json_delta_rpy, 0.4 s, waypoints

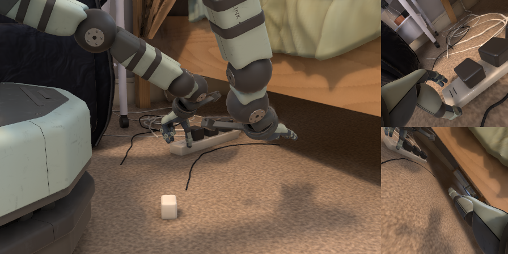R 601 -121 93, 22 11 -97, 85 46 24, 23, tips 46 87 62, 22 118 85, 4 129 86, -15 122 82. L 599 261 37, 20 7 -98, 33 -94 0, 60, tips 12 -3 104, 20 -74 105, 5 -75 105, -9 -35 49. Camera 69 -744 375, 47 84 -25, 87 -49 0

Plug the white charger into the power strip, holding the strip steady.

{"right": {"position": {"x": -0.1, "y": -0.1, "z": 0.0}, "thumb": {"thumb_x": -0.2, "thumb_y": 0.1, "thumb_z": -0.1}, "index": {"index_x": 0.4, "index_y": 2.3, "index_z": -3.0}, "middle": {"middle_x": -0.2, "middle_y": -0.8, "middle_z": 0.9}}, "left": {"position": {"x": -3.7, "y": -26.6, "z": 44.1}, "rotation": {"roll": 0.0, "pitch": -0.1, "yaw": -4.9}, "grip": 0.94, "thumb": {"thumb_x": 0.5, "thumb_y": 7.6, "thumb_z": 0.0}, "index": {"index_x": 0.0, "index_y": -8.3, "index_z": 0.0}, "middle": {"middle_x": 0.0, "middle_y": -8.1, "middle_z": 0.1}, "ring": {"ring_x": 0.0, "ring_y": 1.3, "ring_z": 6.0}}}
